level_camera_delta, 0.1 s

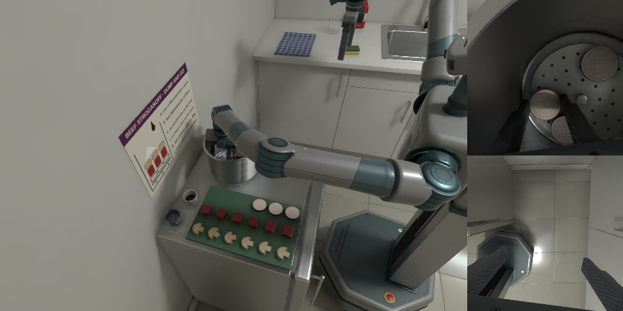R 437 596 1156, 0 100 0, 48 0 88, 128. L -136 902 825, -14 99 1, 99 14 -6, 53. Base. Camera 939, -6 73 68, 100 9 0

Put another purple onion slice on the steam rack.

R500500500500500500500 L500501500500500500515 B500500500
